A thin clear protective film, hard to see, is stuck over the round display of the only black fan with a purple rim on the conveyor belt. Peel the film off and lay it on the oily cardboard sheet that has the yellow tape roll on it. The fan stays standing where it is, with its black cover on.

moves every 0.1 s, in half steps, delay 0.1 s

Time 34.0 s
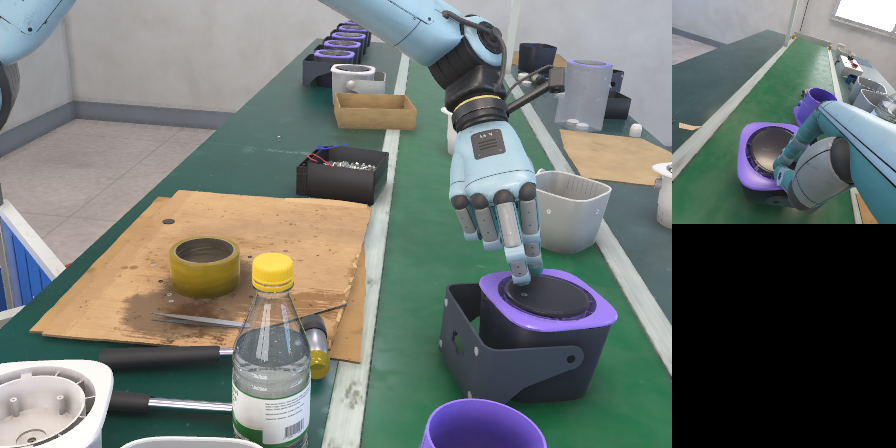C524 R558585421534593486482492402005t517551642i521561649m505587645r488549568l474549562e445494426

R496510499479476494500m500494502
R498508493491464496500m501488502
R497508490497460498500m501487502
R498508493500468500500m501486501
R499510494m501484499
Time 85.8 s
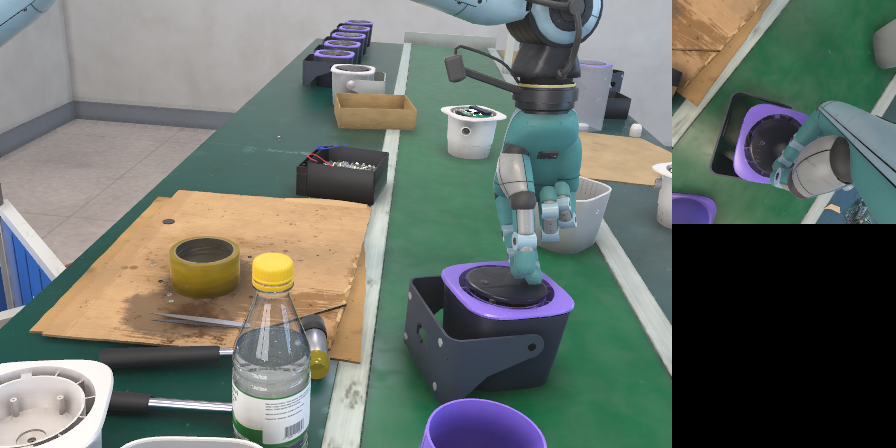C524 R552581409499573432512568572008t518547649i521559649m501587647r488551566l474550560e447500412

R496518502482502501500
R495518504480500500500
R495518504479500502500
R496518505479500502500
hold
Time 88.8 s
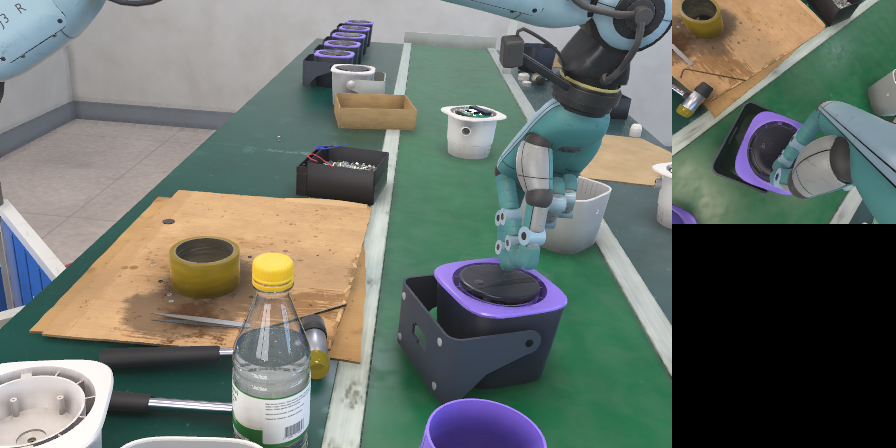C524 R552578410495588453481545587021t518547649i521559649m506612650r488551566l474550560e457505406

R500500493514502505500
R503502492520502507500
R503504492521502508500
R502506494520502507500
R501506496514502505500
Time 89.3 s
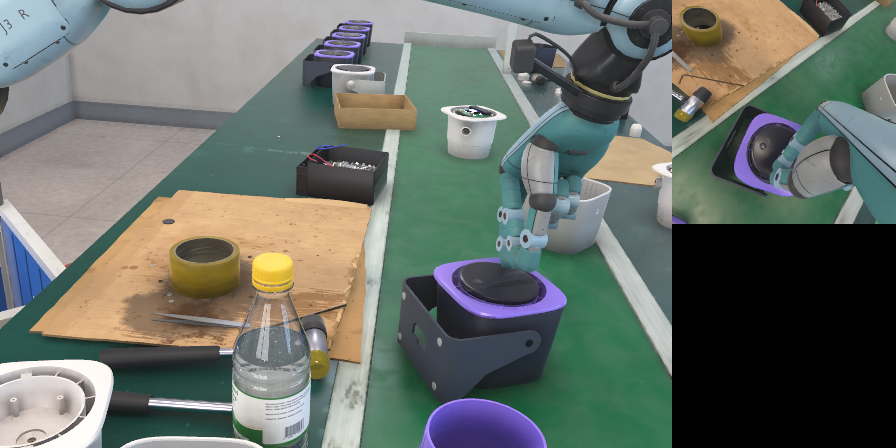C524 R552578409491592461481537591021t518547649i521559649m505613650r488551566l474550560e459507403

R500504497509500504500
hold
hold
hold
hold
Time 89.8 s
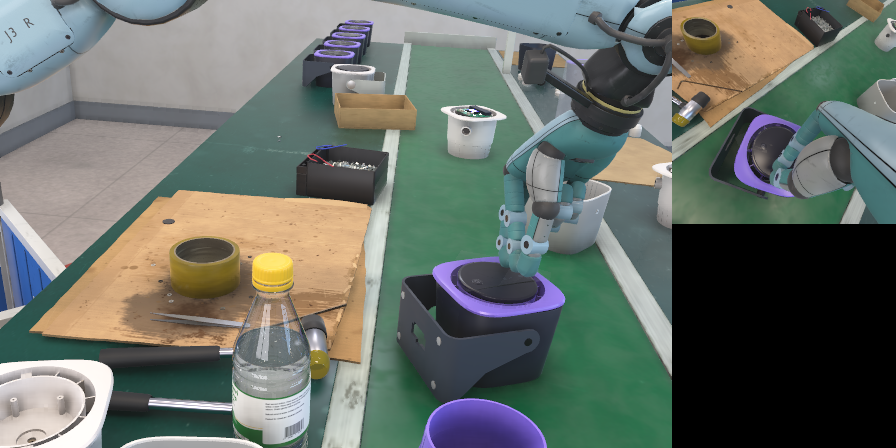C524 R552579409489594467480530593021t518547649i521559649m505613650r488551566l474550560e460508401

R499500502498502499500
R499500502496506499500
R498500503494504498500
R498502503490504497500
R498506503490502497500
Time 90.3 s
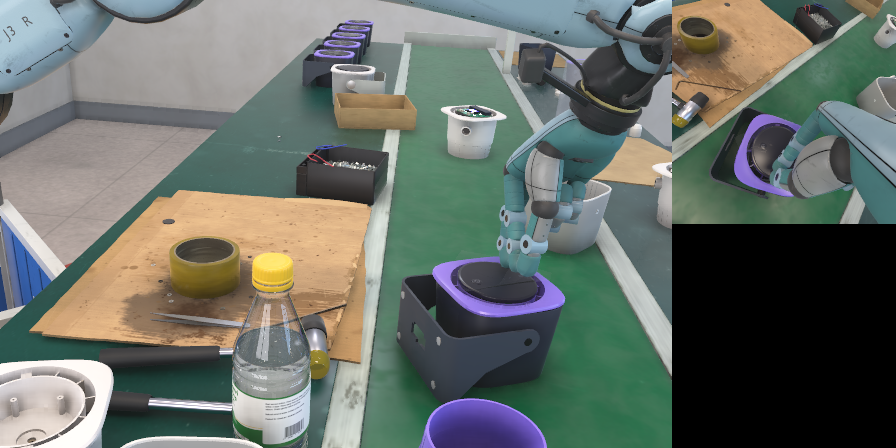C524 R552579409489593466482532593021t518547649i521559649m505613650r488551566l474550560e460508402

R498510503491500496500
R498516503491500496500
R498520503490500497500m498498500
R498524503490500497500m497498501
R497528500488500499500
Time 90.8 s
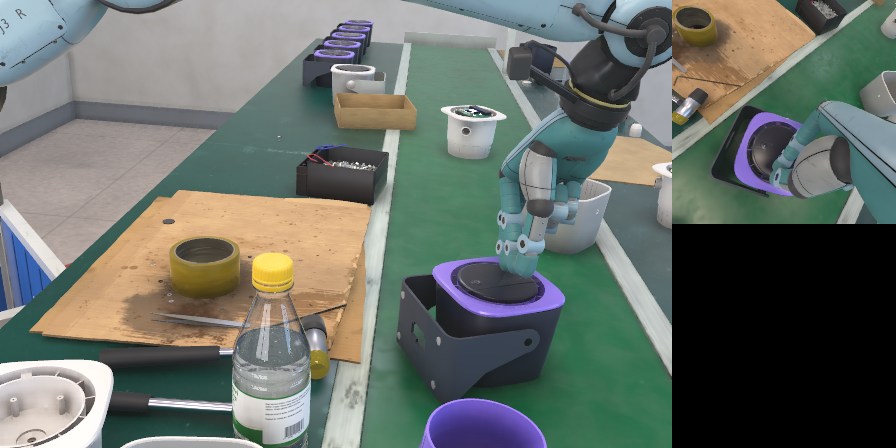C524 R551580409491592461484537591020t518547649i521559649m506611649r488551566l474550560e458506403

R498530499488500499500m498503502
R498534499488500499500m499502502
hold
hold
hold
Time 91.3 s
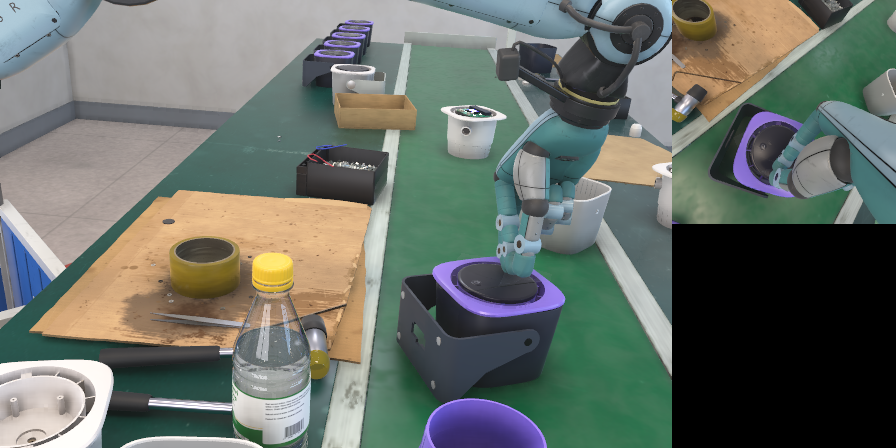C524 R551581410494590458484541590017t519546649i521559649m504605648r488551566l474550560e456505405

hold
hold
R499530494490502503500
R499532494486502502500
R500532493484502501500
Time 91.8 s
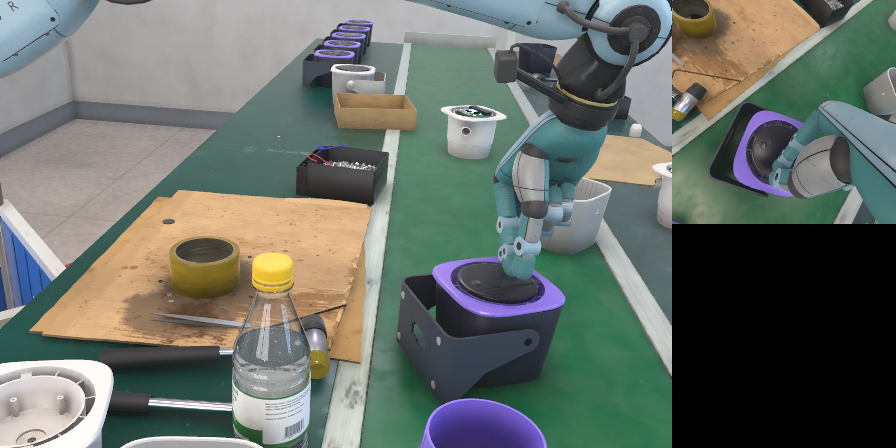C524 R551581410495590457485542590016t519546649i521559649m504602647r488551566l474550560e456505405

R502534491484500501500
R501536488484500501500
R501536488484500501500
R499534492486502502500
R499534492
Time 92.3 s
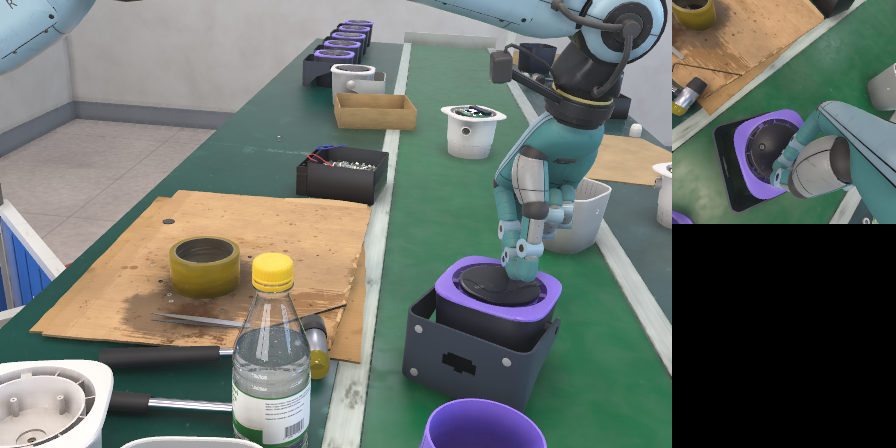C524 R552581409497588452485547587013t517547649i521559649m505597647r488551566l474550560e455504406

hold
hold
R501528488497502508500
R504522485504500511500
R506516482513500512500
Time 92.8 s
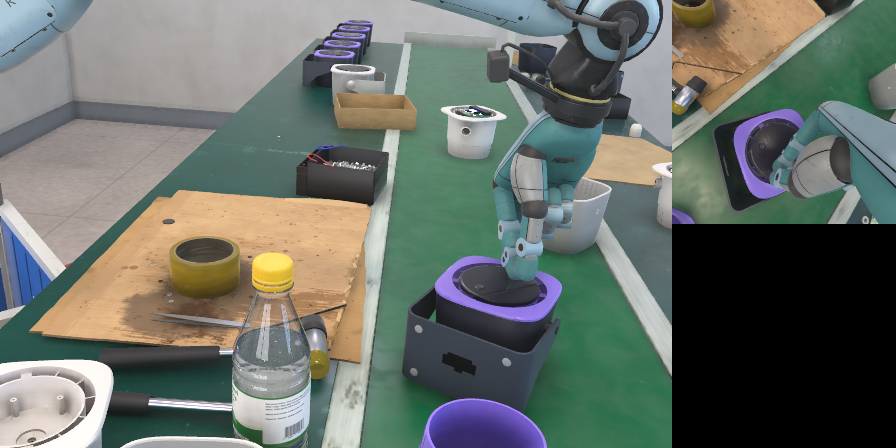C524 R552581409497588452486547587013t518547649i521559649m505597647r488551566l474550560e455504406

R507510480519500514500
R509502482524502515500
R508498483528502516500
R508494486530502517500
R507492488529500514500m499504501
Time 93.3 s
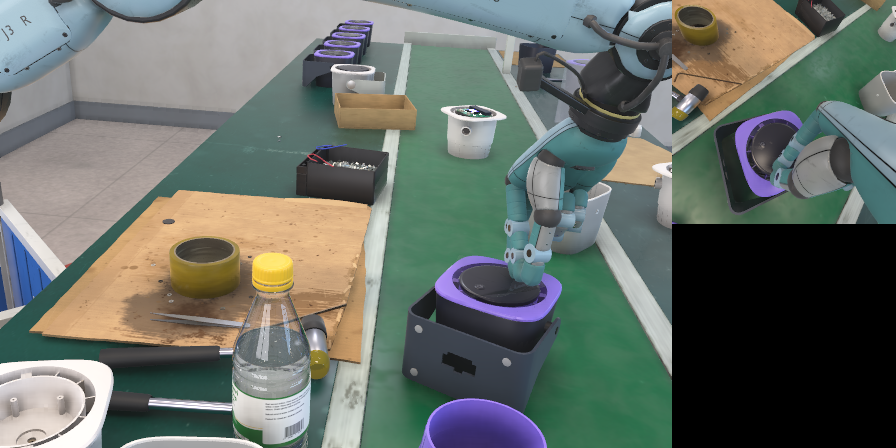C524 R553581407489593466482532593016t517547649i521559649m504602649r488551566l474550560e460508401

R504494491526500512500m498495500
R503494492520500510500m498497500
hold
hold
hold
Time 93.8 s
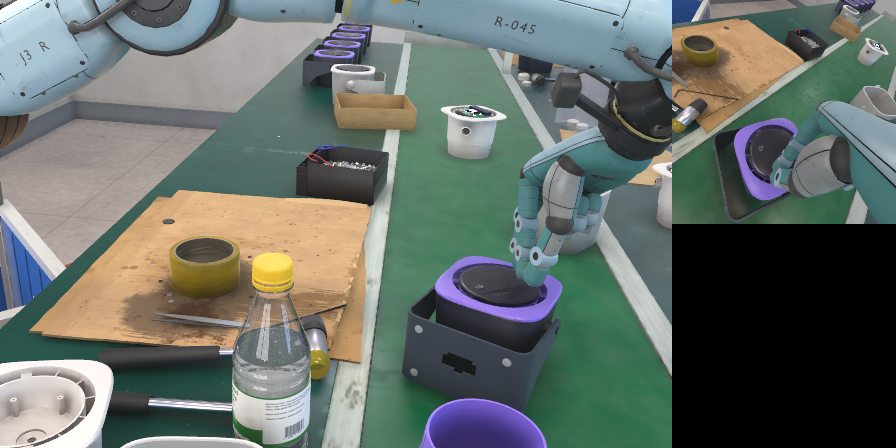C524 R553580406482597482480515597017t518547649i521559649m502604650r488551566l474550560e466514396

hold
R500498500
hold
hold
R496498505495494496500
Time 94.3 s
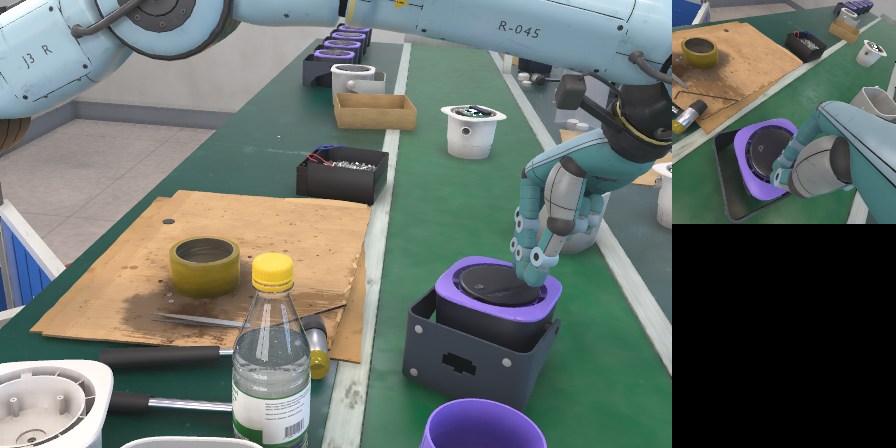C524 R553580406481597482480514597017t518547649i521559649m502605650r488551566l474550560e466514396

R494496508489490494500
R492492514482482491500
R490490517476478489500
R489492522473474490500
R487490520473474490500
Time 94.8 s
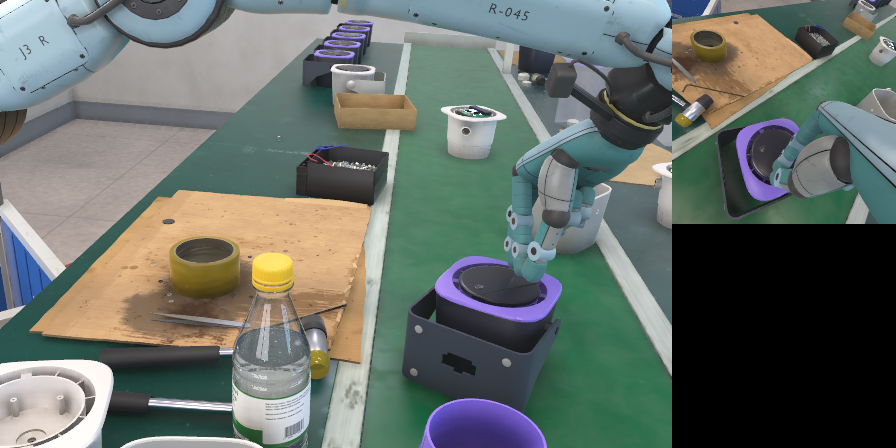C524 R553579407487596474474522594017t518547649i521559649m502605650r488551566l474550560e464512399

R488494519474476491500
R491494516478480493500
hold
R496498505491492498500
hold
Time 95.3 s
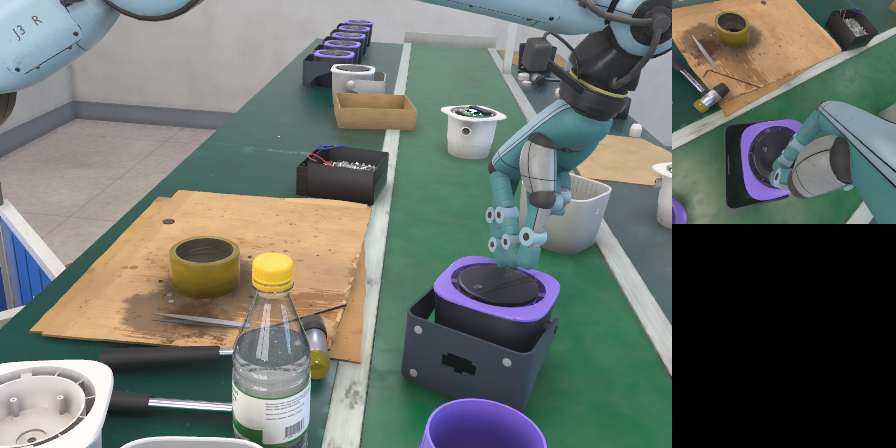C524 R551578410497590457462539584017t518547649i521559649m502605650r488551566l474550560e460508406

hold
hold
hold
hold
R498500503491500496500
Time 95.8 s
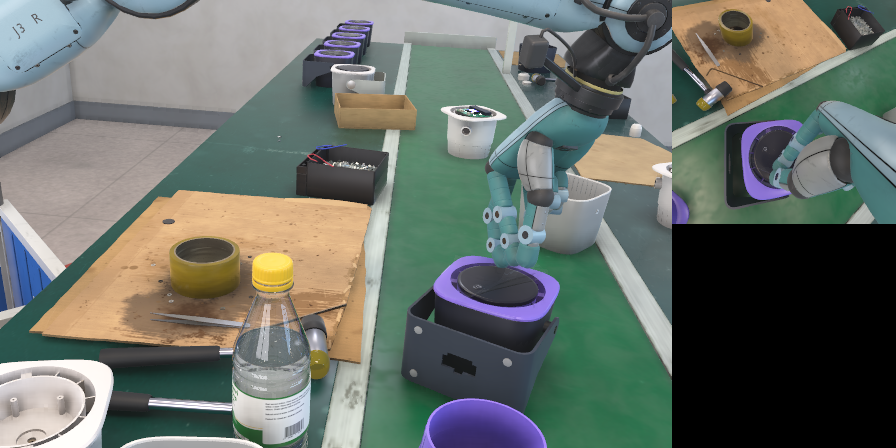C524 R551578410498590456461540583017t518547649i521559649m502605650r488551566l474550560e460507407

R497502508484500491500
R496506509481500488500
R494508508483500490500
R495512506483500492500
R495512506486500492500
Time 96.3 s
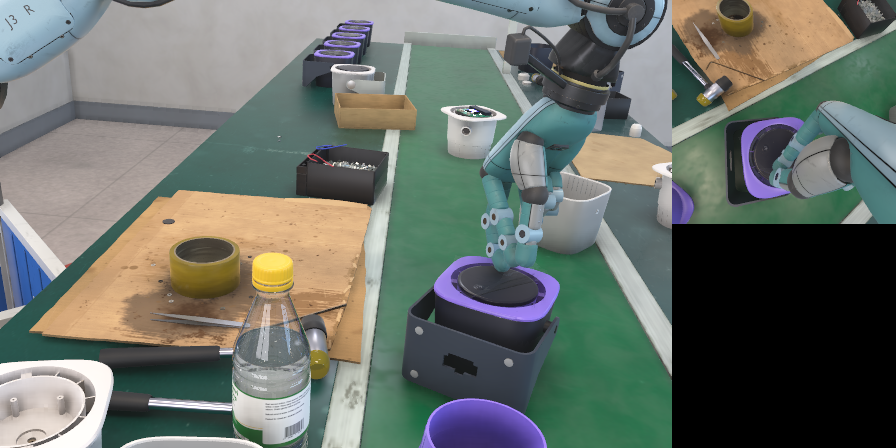C524 R551578411503585448463549579017t518547649i521559649m502605650r488551566l474550560e457505409

R495514506486500492500
R495516506486500492500m499500500
R498516503488500496500m497499500
hold
R500512500496500499500m497502501
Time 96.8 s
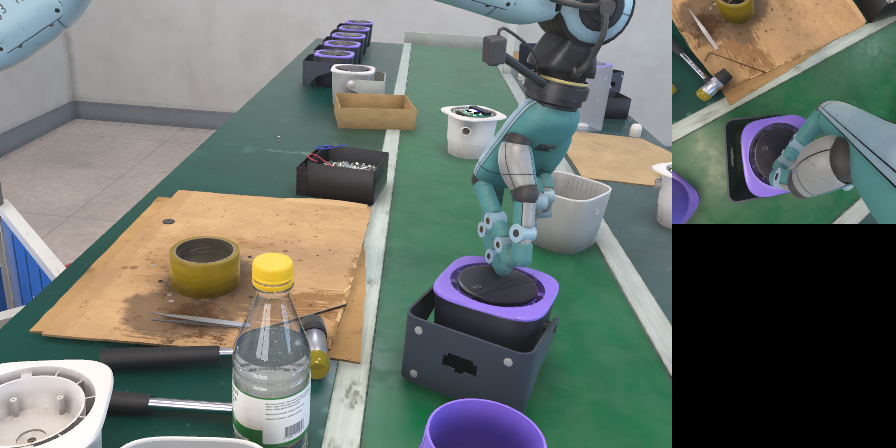C524 R550579412507580441466558574015t519547649i521559649m502600649r488551566l474550560e453503412

R501512498m497504501
Rm498505501
hold
hold
R499512502490500497500
